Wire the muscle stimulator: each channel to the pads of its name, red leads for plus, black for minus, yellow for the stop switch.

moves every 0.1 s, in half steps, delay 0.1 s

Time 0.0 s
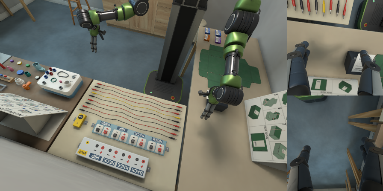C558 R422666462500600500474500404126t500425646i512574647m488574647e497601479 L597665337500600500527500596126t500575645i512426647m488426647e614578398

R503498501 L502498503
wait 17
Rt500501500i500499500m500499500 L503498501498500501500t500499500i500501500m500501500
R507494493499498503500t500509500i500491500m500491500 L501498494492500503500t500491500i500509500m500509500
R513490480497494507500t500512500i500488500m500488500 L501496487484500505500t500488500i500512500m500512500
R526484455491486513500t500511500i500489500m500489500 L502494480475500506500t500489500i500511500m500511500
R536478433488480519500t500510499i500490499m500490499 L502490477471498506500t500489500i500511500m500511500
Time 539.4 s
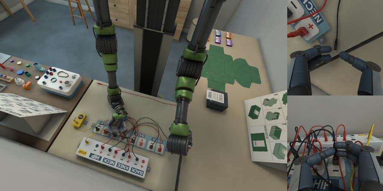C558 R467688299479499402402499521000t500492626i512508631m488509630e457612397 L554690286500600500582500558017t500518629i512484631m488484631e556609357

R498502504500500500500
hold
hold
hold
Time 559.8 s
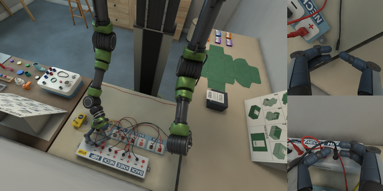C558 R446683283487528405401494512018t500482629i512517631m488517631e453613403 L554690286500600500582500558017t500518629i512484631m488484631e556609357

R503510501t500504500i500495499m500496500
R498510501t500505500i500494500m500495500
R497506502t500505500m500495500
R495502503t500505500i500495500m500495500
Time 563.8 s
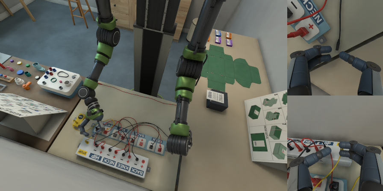C558 R438676293488528405401494511017t500483629i512517630m488516631e456613415 L554690286500600500582500558017t500518629i512484631m488484631e556609357

R501432502
R501432502
hold
hold
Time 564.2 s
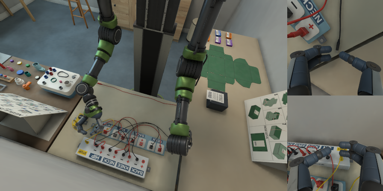C558 R438667293488529405401494511017t500483629i512517630m488516631e458613419 L554690286500600500582500558017t500518629i512484631m488484631e556609357

hold
hold
hold
Rm500501500
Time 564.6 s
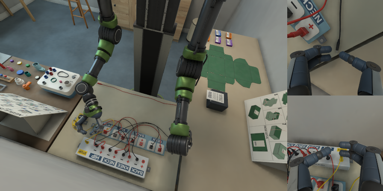C558 R438667292488528405401495511017t500483629i512517630m488516631e458613419 L554690286500600500582500558017t500518629i512484631m488484631e556609357

Rt500493507i500506507m500507506
Rt500475517i500524516m500524516
Rt500455517i500544517m500544517
Rt500454510i500549509m500549509
Ri500535501
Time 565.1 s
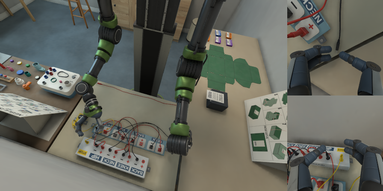C558 R438667293488528405401494511044t500468641i512530642m488530642e458613419 L554690286500600500582500558017t500518629i512484631m488484631e556609357

Rt500482497i500518497m500518497
Rt500492498
hold
Rt500503500i500496500m500496500
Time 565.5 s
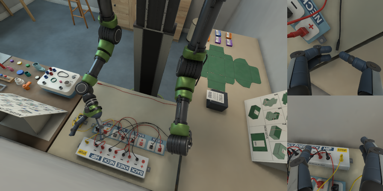C558 R438667292488528405401494511126t500427646i512573647m488572647e458613419 L554690286500600500582500558017t500518629i512484631m488484631e556609357

Rt500512500i500487500m500487500
hold
Rt500510499i500489500m500489500
Rt500510500i500489500m500489500
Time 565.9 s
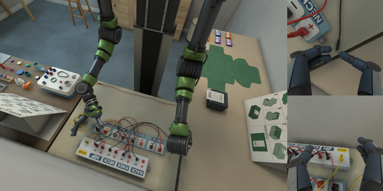C558 R438667292488528405401494511110t500435646i512562647m488562647e458613419 L554690286500600500582500558017t500518629i512484631m488484631e556609357

Rt500511500i500488500m500488500
Rt500512500i500488500m500488500
Rt500511500i500488500m500488500
Rt500511500i500488500m500488500
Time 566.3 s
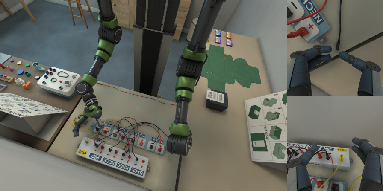C558 R438667292488528405401494511085t500447646i512550647m488549647e458613419 L554690286500600500582500558017t500518629i512484631m488484631e556609357

Rt500511500i500488500m500488500
Rt500511500i500488500m500488500
Rt500512500i500488500m500488500
Rt500512500i500488500m500488500
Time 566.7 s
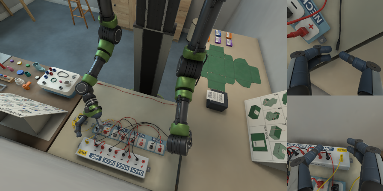C558 R438667292488528405401494511062t500459646i512538647m488537647e458613419 L554690286500600500582500558017t500518629i512484631m488484631e556609357

Rt500512500i500488500m500488500
Rt500512500i500493500m500495500
Rt500506500i500495500m500495500
Ri500499500m500499500
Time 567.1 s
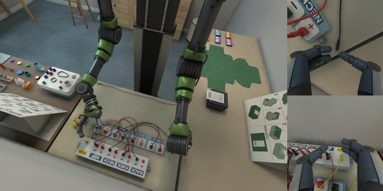C558 R438667292488528405401494511032t500474646i512523647m488523647e458613419 L554690286500600500582500558017t500518629i512484631m488484631e556609357

Rt500507497i500493498m500493498
Rt500503500i500497500m500497500
Rt500508498i500495499m500495499
Rt500498501i500501501m500501501
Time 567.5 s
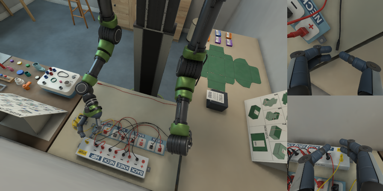C558 R438667292488528405401494511020t500481644i512518646m488519646e458613419 L554690286500600500582500558017t500518629i512484631m488484631e556609357

Rt500498501m500501501
Rt500497501
hold
hold
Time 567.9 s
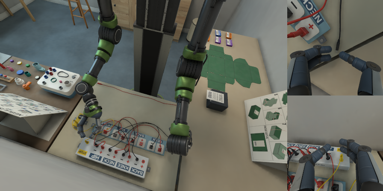C558 R438667292488528405401494511022t500480646i512519647m488519647e458613419 L554690286500600500582500558017t500518629i512484631m488484631e556609357

hold
R507508503494506501500t500502499i500498499m500498499
R515518505489514502500t500505499i500496499m500495499
R525532506482522502500t500501500i500499500m500498500
R530540507479528504500t500503499i500497499m500497499
R534550505477530505500t500500501i500499500m500499500
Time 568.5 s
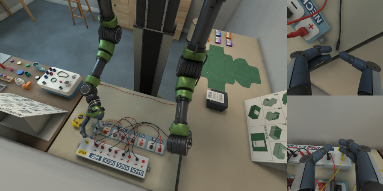C558 R440669293481523405402495518016t500483645i512517646m488516646e458613420 L554690286500600500582500558017t500518629i512484631m488484631e556609357

R533554500480528506500t500502500m500498500
R531552493486520504500t500505499i500497500m500496499
R525542484493512504500t500500501i500500501m500500501
R517526485t500499501
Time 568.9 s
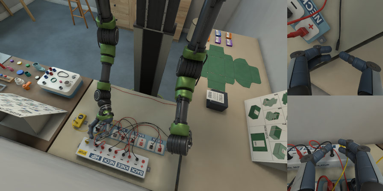C558 R446678292466511407406495534013t500485645i512515646m488515646e456613414 L554690286500600500582500558017t500518629i512484631m488484631e556609357

Rt500497501m500502501
hold
hold
hold
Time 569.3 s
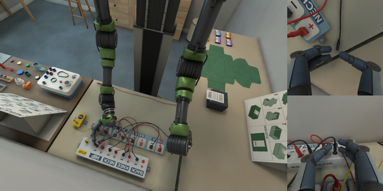C558 R448681290463510407407494536015t500484646i512516647m488515647e455613409 L554690286500600500582500558017t500518629i512484631m488484631e556609357

R496500490498500497500
R493500481
R492502476498500497500
R494504483
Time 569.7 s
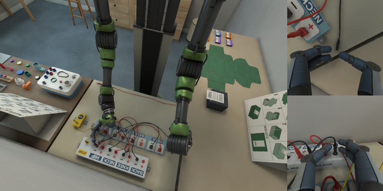C558 R447681290464509407407495536015t500483646i512516647m488516647e455613406 L554690286500600500582500558017t500518629i512484631m488484631e556609357

R496506490
R498510497
hold
hold
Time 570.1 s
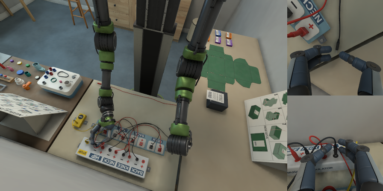C558 R446682286464509407407496536015t500483646i512516647m488516647e455612402 L554690286500600500582500558017t500518629i512484631m488484631e556609357

R499500503
Rt500505500i500495500m500495500
Rm500494500
Rt500505500i500494500m500494500
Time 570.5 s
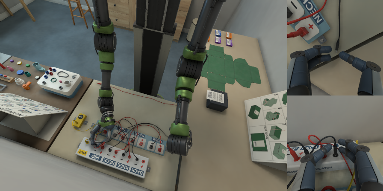C558 R446683286464509407407496536014t500484646i512515647m488515647e455612401 L554690286500600500582500558017t500518629i512484631m488484631e556609357

Rt500506500i500494500m500494500
Rt500501500i500494500m500498499
Rt500505498i500496498m500495498
Rt500514494i500489495m500488495
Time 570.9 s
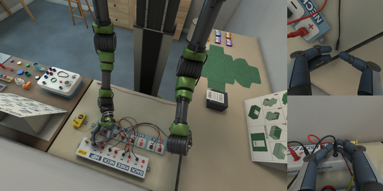C558 R446683286464509407407496536006t500488647i512510648m488511648e455612401 L554690286500600500582500558017t500518629i512484631m488484631e556609357

Rt500522489i500484492m500482492
Rt500523488i500483492m500480491
hold
hold
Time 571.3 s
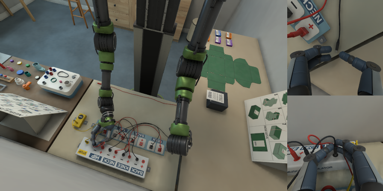C558 R446683286464509407407496536003t500489646i512508647m488510647e455612401 L554690286500600500582500558017t500518629i512484631m488484631e556609357

Rt500530481i500476487m500474486
Rt500533478i500473485m500471484
R501500502t500534477i500472484m500470483
R499504503
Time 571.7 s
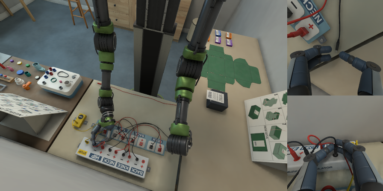C558 R446683286464509407407496536001t500491644i512508646m488510647e455612401 L554690286500600500582500558017t500518629i512484631m488484631e556609357

R499508506
R498514508
R499520510
R497526511
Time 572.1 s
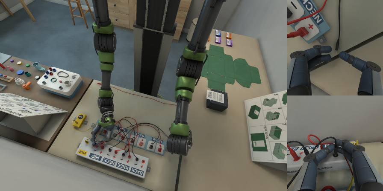C558 R446683286464509407407496536000t500492644i512507646m488510647e454612400 L554690286500600500582500558017t500518629i512484631m488484631e556609357

R497528511
hold
R499520513
R500510514t500530480i500475485
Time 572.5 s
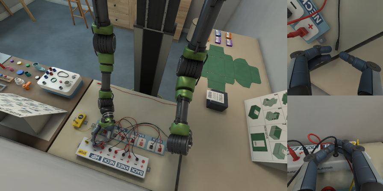C558 R446684286464507407407496536000t500493643i512507646m488510647e454611396 L555690286500600500582500558017t500518629i512484631m488484631e556609357

R501506521
Rm500475485
Ri500480488
hold
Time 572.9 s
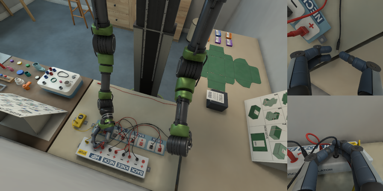C558 R446684284464508407407496536000t500496642i512501644m488506646e454612397 L554691285500600500582500558017t500518629i512484631m488484631e557610357

hold
R503502520t500526482i500481488
R503500517t500518488i500488492m500483490
R503496517t500501498i500503499m500498497
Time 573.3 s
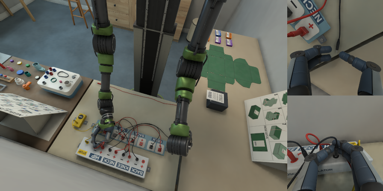C558 R446684284464509407407496536000t500496642i512501644m488506646e454612397 L554690285500600500582500558017t500518629i512484631m488484631e557610357

R504494518t500489502i500513502m500509500
R504494518t500487503i500514503m500510501
Rt500488503i500513503m500510501
Rt500491502i500506501m500508500
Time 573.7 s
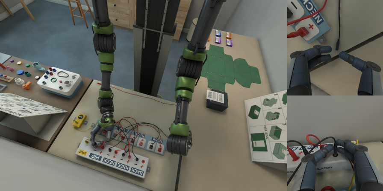C558 R446684286464509407407496536010t500486645i512512646m488513646e454612400 L554690286500600500582500558017t500518629i512484631m488484631e557610357

Rt500496501m500504500
Rt500501500
Rm500499500
Rt500503499
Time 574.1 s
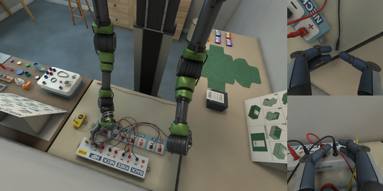C558 R446684286464509407407496536020t500481646i512516646m488518646e455612400 L554690286500600500582500558017t500518629i512484631m488484631e556609357

Rm500498500
Rt500501500
hold
R499496503m500501500
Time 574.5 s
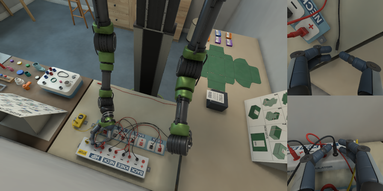C558 R446684286464509407407496536016t500483645i512516646m488517646e455612400 L554690286500600500582500558017t500518629i512484631m488484631e556609357

R499492503496500500500t500504498i500496499m500497499
R499488503493500500500t500505500i500496500m500496500
Ri500496500
R499492503496500500500i500497501m500497501
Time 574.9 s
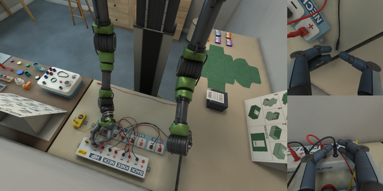C558 R446683286464508407407497536012t500486644i512514646m488515646e455612400 L554690286500600500582500558017t500518629i512484631m488484631e556609357

Rt500504500i500496500m500496500
Rt500505500i500495500m500495500
Rt500503500i500495500m500495500
Rt500499500i500495500m500500499
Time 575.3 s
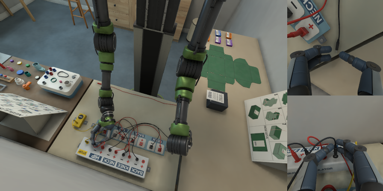C558 R446682286464506407407497536004t500489646i512510647m488512647e455612400 L554690286500600500582500558017t500518629i512484631m488484631e556609357

Ri500494499m500500499
R501500502i500493499
Ri500493499
hold
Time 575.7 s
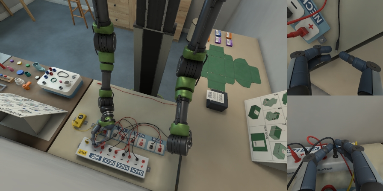C558 R446682286464506407407497536005t500487646i512506647m488511646e455612400 L554690286500600500582500558017t500518629i512484631m488484631e556609357

Rt500512495i500491496m500493498
Rt500525486i500482489m500483492
Rt500535477i500473483m500474486
Rt500534477i500473483
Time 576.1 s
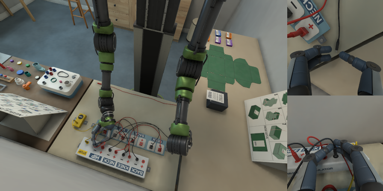C558 R446682286464506407407497536000t500489645i512504647m488509645e455612400 L554690286500600500582500558017t500518629i512484631m488484631e556609357

R499502503
R499506503t500532479
R499508503
R500510504
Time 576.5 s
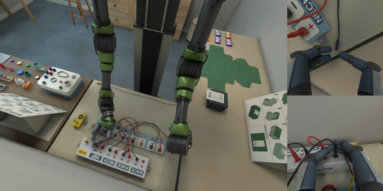C558 R446682286464506407407497536000t500491644i512504646m488509645e454612400 L554690286500600500582500558017t500518629i512484631m488484631e556609357

hold
hold
hold
hold
